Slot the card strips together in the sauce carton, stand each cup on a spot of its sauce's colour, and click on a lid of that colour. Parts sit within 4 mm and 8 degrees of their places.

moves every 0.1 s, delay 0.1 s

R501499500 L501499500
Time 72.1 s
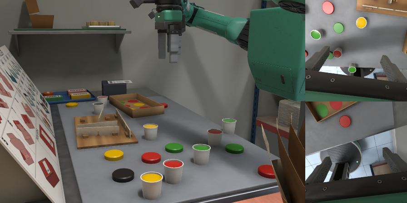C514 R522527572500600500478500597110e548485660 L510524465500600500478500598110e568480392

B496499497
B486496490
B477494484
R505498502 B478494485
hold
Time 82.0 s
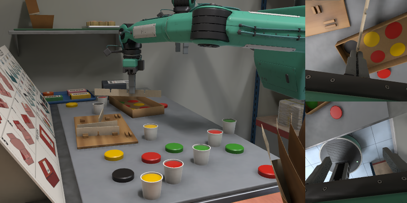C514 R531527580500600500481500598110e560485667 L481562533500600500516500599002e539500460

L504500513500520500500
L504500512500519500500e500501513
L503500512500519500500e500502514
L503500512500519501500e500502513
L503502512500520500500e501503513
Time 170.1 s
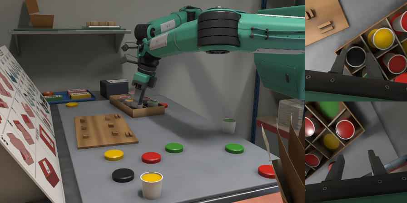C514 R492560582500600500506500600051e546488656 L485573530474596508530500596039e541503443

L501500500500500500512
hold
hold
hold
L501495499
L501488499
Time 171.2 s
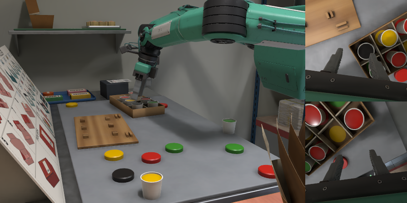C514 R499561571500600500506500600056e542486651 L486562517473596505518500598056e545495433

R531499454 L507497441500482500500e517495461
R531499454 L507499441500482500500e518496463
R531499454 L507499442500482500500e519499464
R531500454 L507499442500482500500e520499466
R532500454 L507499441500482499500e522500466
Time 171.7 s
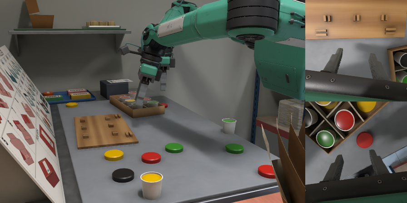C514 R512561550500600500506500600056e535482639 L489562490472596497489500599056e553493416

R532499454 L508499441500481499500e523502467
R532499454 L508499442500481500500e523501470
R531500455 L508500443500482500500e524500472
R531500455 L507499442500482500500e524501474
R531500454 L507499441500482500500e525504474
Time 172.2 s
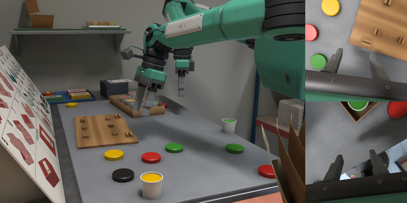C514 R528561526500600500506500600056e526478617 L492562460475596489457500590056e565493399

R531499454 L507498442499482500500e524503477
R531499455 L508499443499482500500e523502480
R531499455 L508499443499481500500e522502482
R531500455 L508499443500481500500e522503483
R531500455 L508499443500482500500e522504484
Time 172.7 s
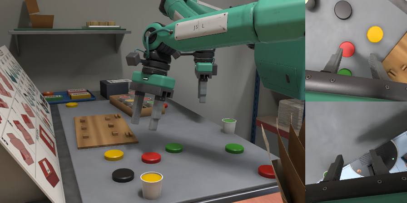C514 R545561500500600501506499600056e522476584 L495562426481596480427500569056e581494384

R531501457 L508499443500482500500e520505486
R530503458 L508498444499482500500e518505488
R525506464 L508500446499482500500e514504491
R519510473 L508503447500482500500e513505492
R512509484 L507507454500484500500e510506494
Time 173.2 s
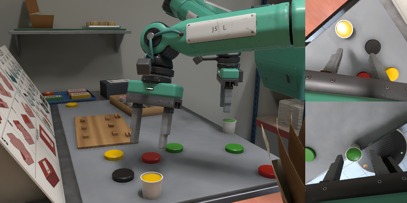C514 R558563480500600501506499600056e524477563 L498562399488596476411500545056e590496379

R506504494 L505511466499488500500e504507497
L503510480499492500500
L502504492
hold
hold
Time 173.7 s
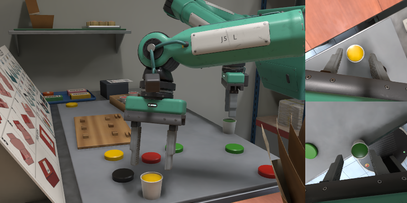C514 R560565478500600500506500600056e525479558 L500567386492596474405500530056e593498376

hold
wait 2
R500500503 L500498503
R500500504
hold
hold
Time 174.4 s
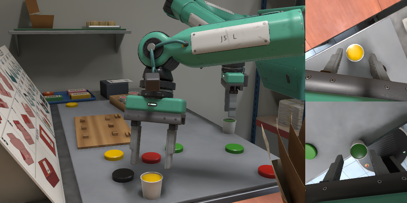C514 R560566478500600500506500600056e525479559 L499566387492596474405500530056e593498376

hold
R502506503 L501506501
R502513506 L501513500
R502516505 L501515500
R501514503 L501512500
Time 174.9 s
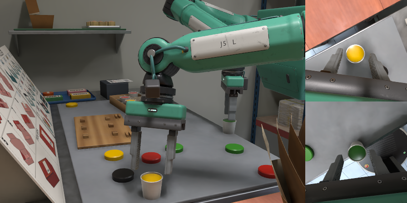C514 R560569479500600500506500600056e525480558 L500570386492596474405500530056e593499376

R501510502 L501508501
R501506501 L501505501
hold
R501500501
R501499501500500500481 L500499501500500500481
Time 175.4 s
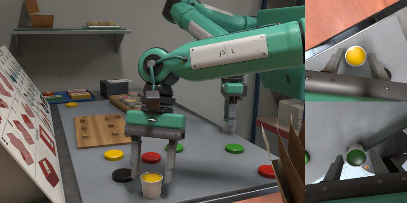C514 R560573480500600500506500600056e524483558 L500574386492596474405500530056e592501376

Re501498499
hold
hold
L501498501500500500496
R501499502500500500497
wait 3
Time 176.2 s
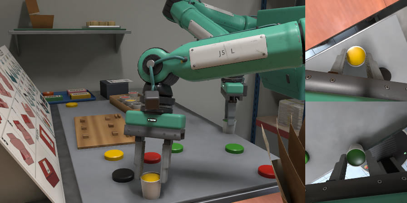C514 R560573480500600500506500600039e525482557 L499574386492596474405500530039e592501376

R500492501 L501491501
R500483501 L501482502
R501469505 L501469508500502501500e500488501
R501460512 L500461516500503500500e498483503
R500460527 L498461531500506500500e493484506
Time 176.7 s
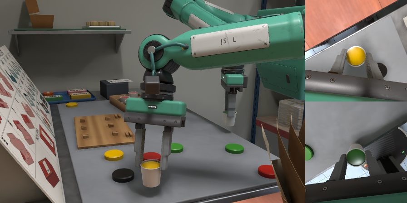C514 R560565481500600501506499600039e525479560 L499566388491596474405500532039e593499376

R499467541 L496470546499508500500e487488509
R498480553 L495483556499510500500e481492512
R498491558 L495493560500510500500e478493514
R499498560500500500500 L495499560500510500500
R499500560 L495499560500510500500
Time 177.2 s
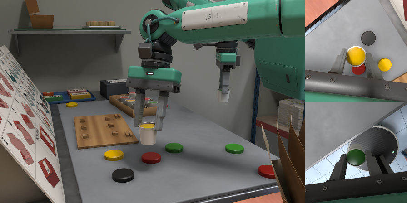C514 R559553507500600500506500600039e524469588 L497555416487596475412500547039e584492383

R499502559e504502559 L495499560500509500500
R499503556e507503557 L495499561501509500500
R499505545e507506547 L496499561501510500500
R500507534e506508535 L495499560500510500500e470495528
R500505518 L495499560500510500500e470497530
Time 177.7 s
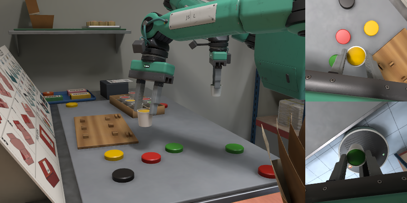C514 R559555533500600500506500600039e528471615 L495556447483596478421500562039e570490394

L495499560500510500500e470497533
L496499559500510500500e471497535
L495499559500509500500
L495498560501509500500
L496499560501510500500
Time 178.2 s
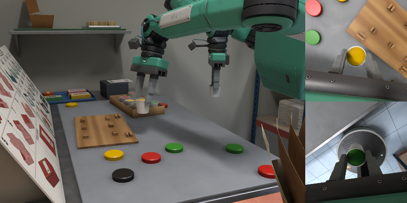C514 R559556534500600500506500600039e528471616 L492555478480596481433501574039e556489413

L496499559500510501500e477501541
L496499559500510501500e478499545
L495498560500510500500e480501546
L496499561501510500500e482504546
L496499559501510500500e485504546
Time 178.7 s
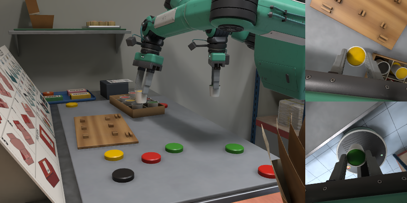C514 R559556534500600500506500600039e528471616 L490555510477596485448501585039e545489436

L496499558500510501500e487504549
L496499559500509501500e489506551
L496499559500509501500e492506551
R501499500 L496498559500510500500e495507552
L496499559500510500500e498509553
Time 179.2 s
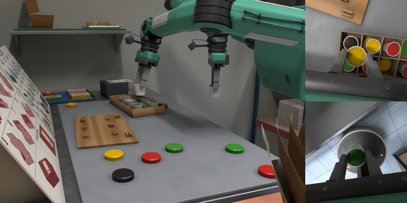C514 R559556534500600500506500600039e528471616 L487555541475596489463501593039e540491463

L496503557501510501500e499512554
L496507553501509501500e503512550
L497513542500508501500
L498516528500506501500
L499511513
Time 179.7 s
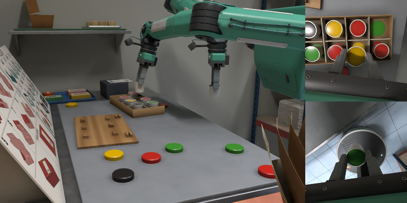C514 R559556535500600500506500600039e528471616 L486561566473596493477501597039e542497486

L500503503501501500500
hold
hold
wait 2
L502499498
R502499498 L502499497
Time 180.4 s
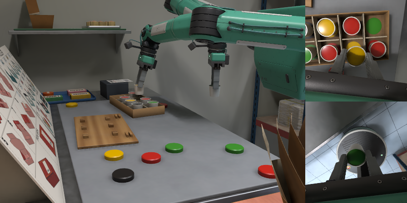C514 R559556534500600500506500600039e528471616 L485562567473596494478500598039e542498487

L502499497
hold
hold
L501509499
L500519499
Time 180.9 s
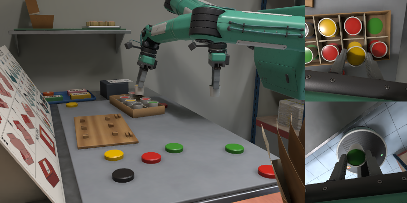C514 R559556534500600500506500600039e528471616 L486562566473596494478500598039e542498486

R501500499 L500523498
L501520499
L501514499
L501509499
hold
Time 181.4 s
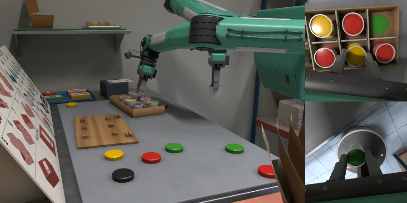C514 R559556534500600500506500600039e528471616 L485572566473596494478500598039e541505486

L502500499
hold
hold
L501500499500500500512
hold
hold
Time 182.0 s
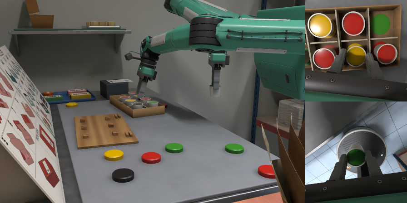C514 R559556534500600500506500600039e528471616 L485573566473596494478500598051e541505486

hold
L501494500
L501487500e501492502
L501479493500500500511
L501473482
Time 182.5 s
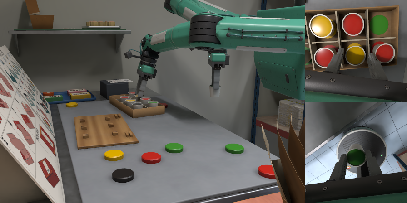C514 R559556534500600500506500600039e528471616 L485569565473596494478500598061e541502485

L499475468500500499500
L498483455501500497500e496490458
L497492447501500496500e497495452
L497497444501500497500e499497450
R494499502 L499499445501500497500e501500452
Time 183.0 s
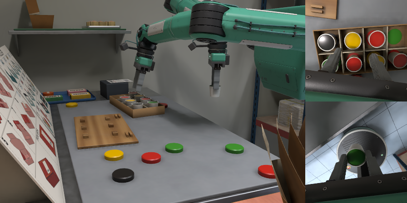C514 R559556534500600500506500600039e528471616 L484562546477597495478500598062e540497469

R482499507 L498499445500500497500e504501454
R468499513 L498499445500500496500e506502456
R458499518 L498500445500500496500e508501457
R452499519 L498499445501499497500
R450499519 L498499445501499497500
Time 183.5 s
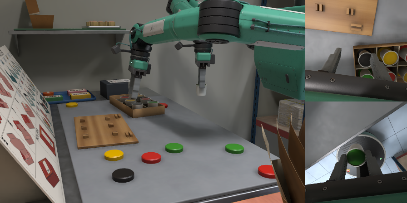C514 R544556540500600500506500600039e530475626 L482562517482598496479500598062e542496444

R450500520 L498499445501500497500
R450499520e508509520 L497500444500500496500e513503465
R449499520e506507514 L498499444500500496500e514501467
R449499520e504507510 L498498445501500497500e515502469
R450499520e502508507 L498499445501500497500e515504470
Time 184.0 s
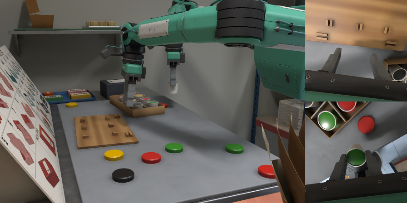C514 R515556552501600499506500600039e536481640 L480562486488599498478500598062e550498420

R450499520e500508504 L498500445501500497500e515504474
R450499519e498507500 L498499445500500497500
R450499519 L498499444500500497500
R450498519 L498499444501500497500
R450499520 L498500445501500497500
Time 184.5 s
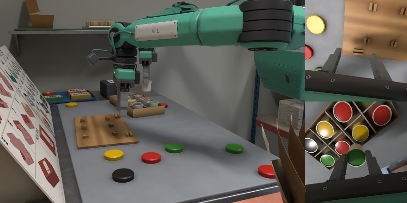C514 R488556562501600499506501600039e535485641 L478562457494600499478500598062e559500406

R451501519501500501500 L497503447500500497500e510504487
R452504518 L498508450500500497500e506504491
R460507515 L499514459500500497500
R470511511 L500518470
R482511506 L500516483500500499500
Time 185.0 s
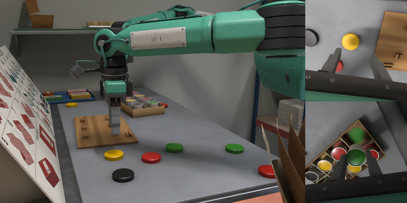C514 R466559571500600500506500600039e531489637 L476568434499600500478500598062e563503400

R493506503
hold
L502498501
hold
hold
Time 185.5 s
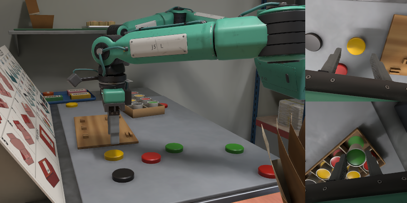C514 R464561572500600500506500600039e530490636 L476570432500600500478500598062e563504399

hold
L500499501
hold
hold
hold
R501509500 L501510500
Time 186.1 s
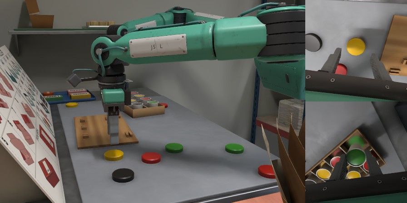C514 R464561572500600500506500600039e530490636 L475570433500600500478500598062e563504400

R501519500 L501521500
R501523500e496508495 L501525500
R501520500 L501521501
R502513500 L502515501
R502508500 L501509500
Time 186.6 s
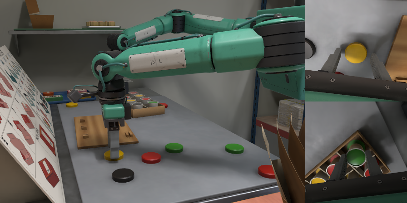C514 R464571572500600500506500600039e529493635 L475580433500600500478500598062e562509400

R501504500 L501504500
hold
hold
L501499500500500500476
hold
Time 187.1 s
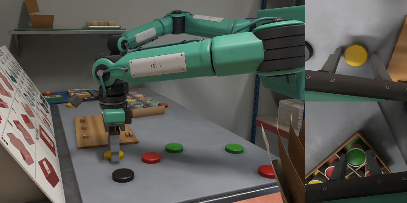C514 R464572572500600500506500600039e529494635 L476582433500600500478500598050e562510400

hold
hold
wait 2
R501500500500500500512
hold
hold
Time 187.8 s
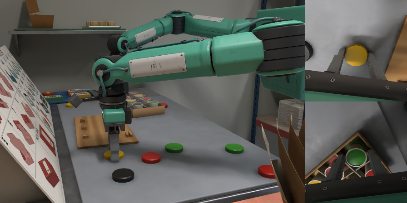C514 R464572572500600500506500600051e529494635 L476582433500600500478500598048e562511400

hold
R502494500 L501495500
R501488500 L501488500
R510485498500500500511e498498498 L501477501e498488502
R526489494e505493507 L502466503
R542492490 L502458511
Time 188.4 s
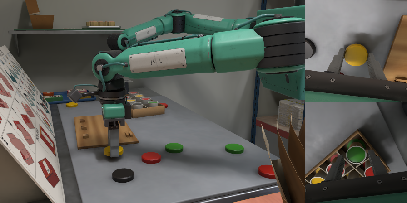C514 R466568571500600500506500600062e531492637 L475576433500600500478500598048e563506400

R551493488 L504456522
R554493486 L504464535
R553494486 L504479545e488489517
R553496486e506493507 L504491552e485494522
R552498486e505494504 L505496555e483497522
